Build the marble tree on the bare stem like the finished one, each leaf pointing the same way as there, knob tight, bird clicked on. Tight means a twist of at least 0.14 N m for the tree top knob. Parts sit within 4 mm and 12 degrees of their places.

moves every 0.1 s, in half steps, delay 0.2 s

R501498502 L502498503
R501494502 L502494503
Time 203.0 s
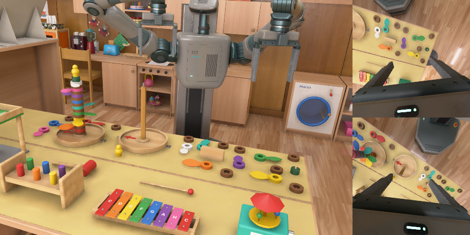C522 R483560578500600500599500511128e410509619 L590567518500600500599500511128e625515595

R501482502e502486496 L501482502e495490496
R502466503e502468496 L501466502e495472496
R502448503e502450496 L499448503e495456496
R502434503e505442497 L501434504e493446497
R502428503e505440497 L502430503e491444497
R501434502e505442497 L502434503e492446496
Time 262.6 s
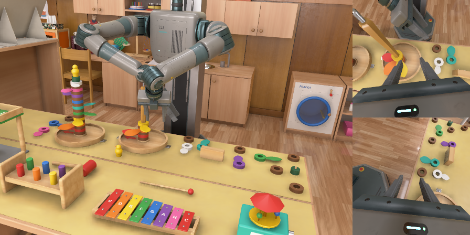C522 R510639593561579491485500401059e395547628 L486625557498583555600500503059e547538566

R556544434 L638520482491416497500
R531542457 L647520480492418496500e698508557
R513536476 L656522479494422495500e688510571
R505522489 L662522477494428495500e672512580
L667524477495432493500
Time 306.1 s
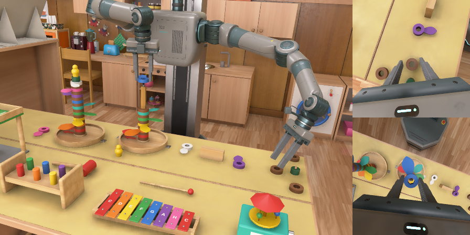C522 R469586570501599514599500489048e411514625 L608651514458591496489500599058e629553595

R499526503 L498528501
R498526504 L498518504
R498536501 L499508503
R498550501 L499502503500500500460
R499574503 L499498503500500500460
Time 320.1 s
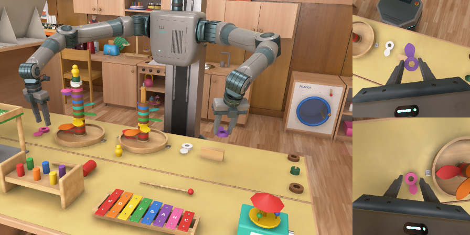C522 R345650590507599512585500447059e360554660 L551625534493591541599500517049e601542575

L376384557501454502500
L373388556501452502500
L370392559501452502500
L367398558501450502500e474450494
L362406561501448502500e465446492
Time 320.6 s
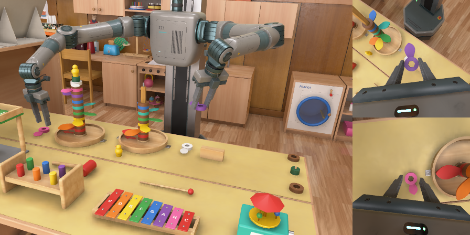C522 R346650590507599512585500447059e360554660 L527601544481591537588500547049e603531577

L361414563501448502500e457444491
L358426565501446502500e445448487
L356438563501446502500e440448488
L364456560501448502500e435454487
L375472555501452502500e433458488
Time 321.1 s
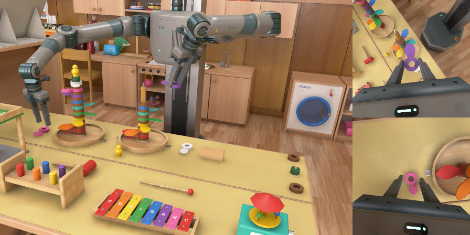C522 R345650590507599512585500447059e360554660 L499583556469591527566500575049e596520576

L392490548499458503500e434466490
L409506541499464503500e440474491
L430520532499472503500
L448530524501480502500
L470532516501488502500
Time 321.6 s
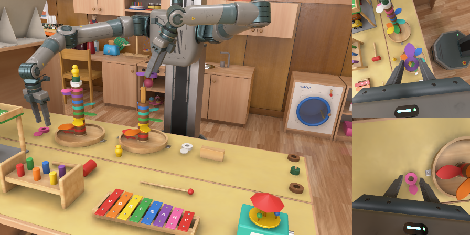C522 R345650590507599512585500447059e360554660 L474578567462591516539500592049e583511574

L484528509
hold
L499508503500498500500
hold
hold
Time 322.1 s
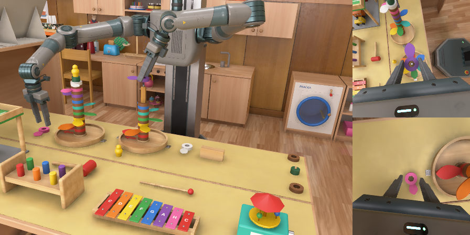C522 R345650590507599512585500447059e360554660 L467584570460591513530500595049e578511572

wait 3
L503498501
hold
hold
L504506502
L504514502
L501522502
L501524502
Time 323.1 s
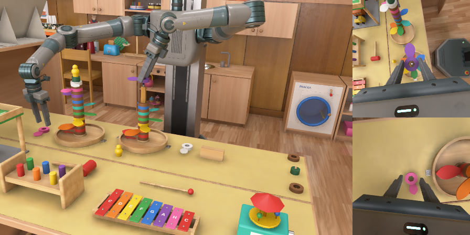C522 R345650590507599512585500447059e360554660 L467585570460591513530500595049e578512572

L501524502
L501524502
L501526502
L501532502
L501548502
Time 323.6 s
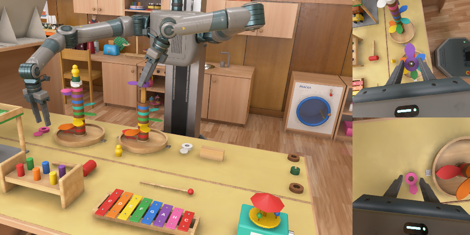C522 R345650590507599512585500447059e360554660 L467590570460591513530500595049e578514571

L503566501e489530491
L503572501
L503568501
L503554501
L501538502
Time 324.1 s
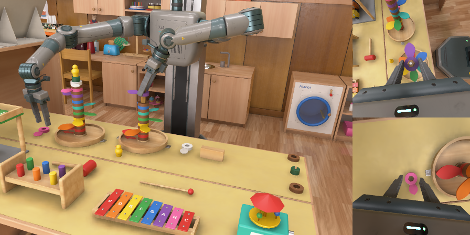C522 R345650590507599512585500447059e360554660 L467601570460591513530499595049e577519570

L501522502
L501510502500500500510
L501500502
L501496502
L501494502
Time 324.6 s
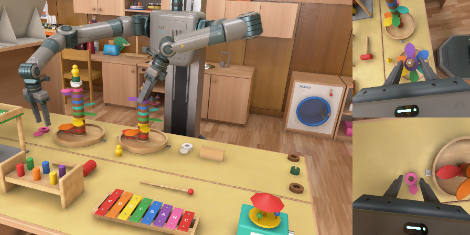C522 R345650590507599512585500447059e360554660 L467608570460591513530500595059e576523569

L503492501
L515484497
L531472493498502501500
L563460485498508501500
L596456480499516503500
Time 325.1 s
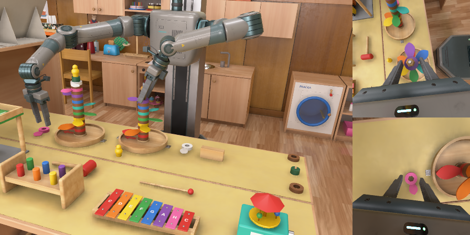C522 R345650590507599512585500447059e360554660 L468606569460591513530500595059e577523569

L629464476501528502500e609514531
L653480474502538503500e619526539
L664500476503546505500e611538540
L668516478505552504500e602544541
L668530478505556504500e585546538
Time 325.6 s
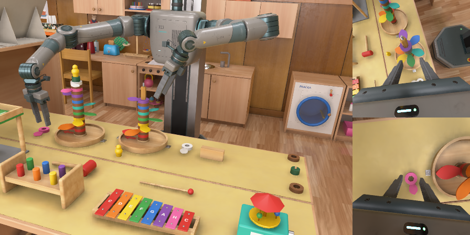C522 R345650590507599512585500447059e360554660 L490600564461590519545501590059e595523574

L668538478505558504500e570546534
L669544480505560504500e558542531
L672548481505562504500e544536525
L674552481507562503500e534534520
L675552478507562503500e521530512
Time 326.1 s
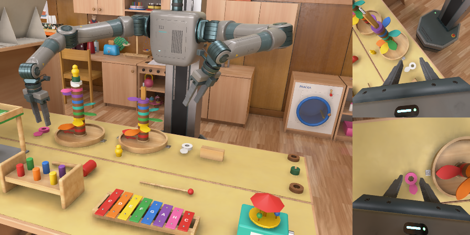C522 R345650590507599512585500447059e360554660 L524607560468588536575501566059e614532583

L675552478507562503500e512526506
L675552478507562500500
L677552477507562500500
L677552477506562498500
L678552476506562498500
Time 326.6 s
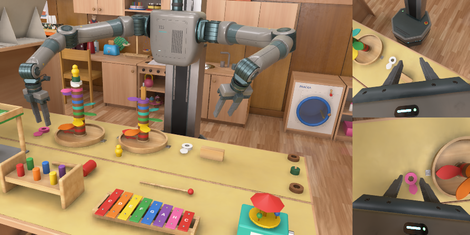C522 R346650590507599512585500447059e360554660 L559617555484585550596501529059e620538587

L678552476506564498500e488520489
L678554476507564495500e482518488
L679552473507564495500
L678552472505564494500
L676556473504562495500
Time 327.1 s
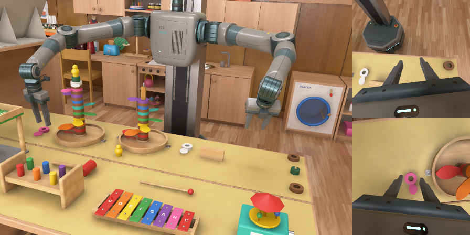C522 R346650590507599512585500447059e360554660 L595628550507582556599502486059e620543587

L664558474504560495500
L648558475504554495500e483532490
L622558479503546493500
L595554483501536494500
L562546488499526496500
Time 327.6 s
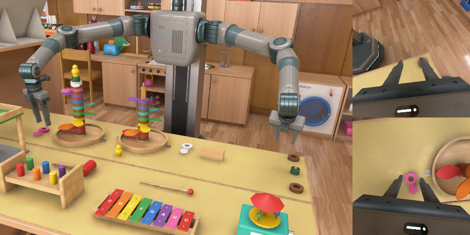C522 R346650590507599512585500447059e360554660 L628640545530580553586502449059e619549586

L536538492
L517524496
hold
hold
hold
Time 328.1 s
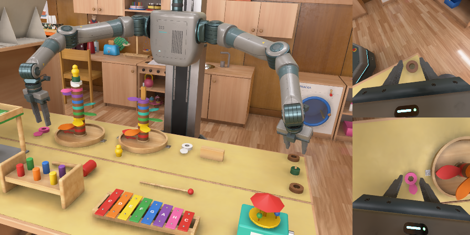C522 R346650590507599512585500447059e360554660 L639649543538579548578501438059e617554585

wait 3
L497496502
hold
hold
L498496504
hold
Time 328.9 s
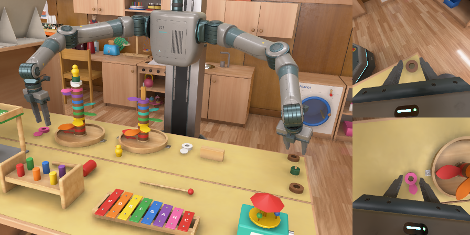C522 R346650590507599512585500447059e360554660 L638649543538579548578500437059e616554585

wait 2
L499514503
L498530504
L497542502
L497540502
L498530501
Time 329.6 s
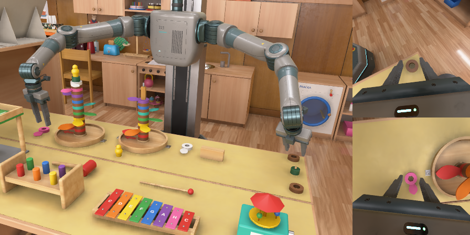C522 R346650590507599512585500447059e360554660 L638652543538579548578500437059e616555585

L499518503
L499508503
L499504503500502500460
L499498503500500500460
L499496503500500500460
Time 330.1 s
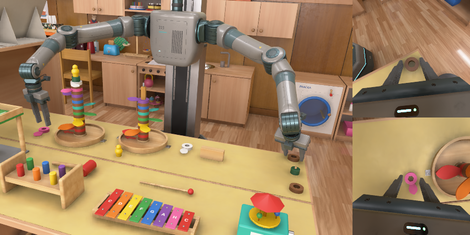C522 R346650590507599512585500447059e360554660 L638658543538579548578500437058e613560584

L499494503500500500490
L499490503500500500490
L495480503500500500490
L487466506500498500500
L467440516500492500500e518458505
L442416526500484500500
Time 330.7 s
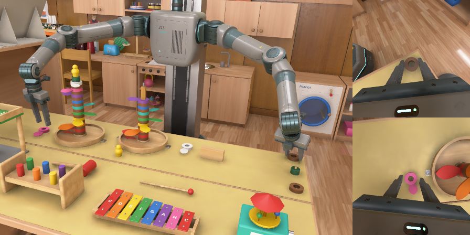C522 R346650590507599512585500447059e360554660 L638657543538579548578500437048e613559584

L414396538500476500500
L391388547500472500500
L374386551502468499500
L367388554503466501500e517454510
L360390554503466501500e508460504
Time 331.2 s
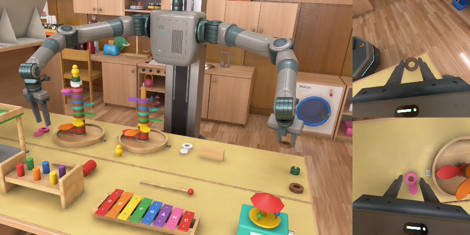C522 R346650590507599512585500447059e360554660 L626641548533579551584500446048e621548588

Re505502494 L357394553503466501500e500462500
L353398551503466501500e492464496
L352400549503468501500
L351404548503470501500
L348406545501470502500
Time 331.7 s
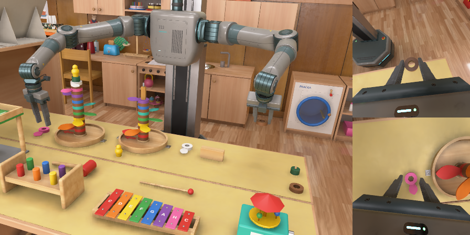C522 R346650590507599512585500447059e360554660 L598620558521579557594499466048e624540590

L346408541501472502500
L344410538501472502500e454468469
L341414535503474501500e443464464
L339416531503476501500e433464459
L334422528501478502500e419466454
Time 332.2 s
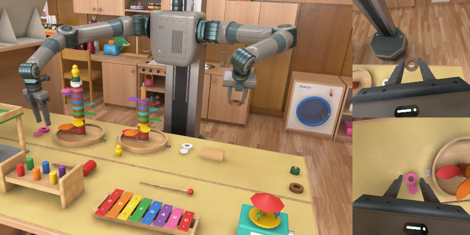C522 R346650590507599512585500447059e360554660 L568602566510580560599499485048e619534587

L335426525501480502500e412464454
L331434520501482502500e403462455
L329438517501484502500
L328446512501486502500
L327454511501488502500
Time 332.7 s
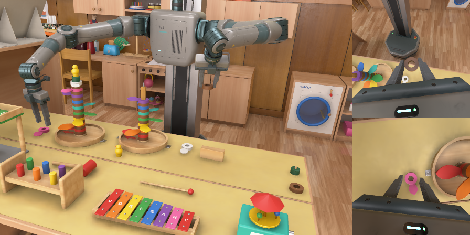C522 R345650590507599512585500447059e360553660 L535587571501579561600499499048e605526578

L328462505499488503500e364478463
L330472504e356480468
L339482500499492503500e358488474
L350492497e360498481
L367502495e373504489
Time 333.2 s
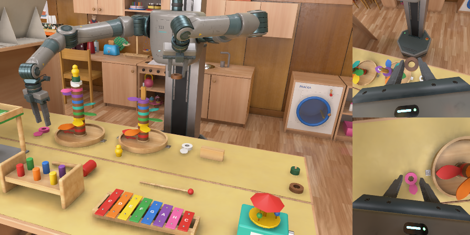C522 R345650590507599512585500447059e360553660 L501578572496579561600499508048e579520570

L386512497e386510494
L412522496498498501500e407518496
L434528497
L459530497
L477526499
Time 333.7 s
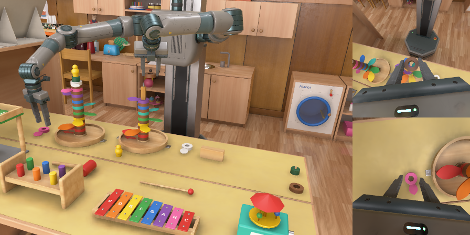C522 R345650590507599512585500447059e360553660 L474579571494579562600500510048e555520568

L491518501
hold
hold
hold
hold
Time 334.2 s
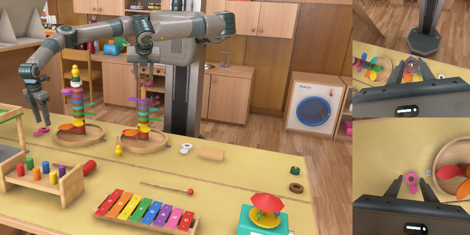C522 R345650590507599512585500447059e360553660 L468584570494579561599500510048e549523567

hold
hold
L506498501
hold
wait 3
R501516502 L502508503
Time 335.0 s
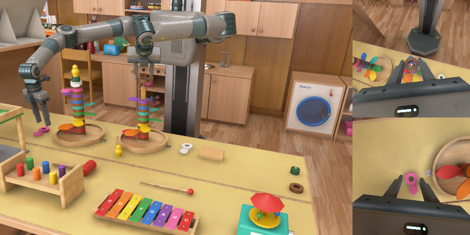C522 R345650590507599512585500447059e360553660 L469584570494579561599500510048e550523567

R503532501 L502516506
R503542501 L501524504
R503540501 L501524504
R501530502 L501526502
R501518502 L501526502
R501510502 L503536501
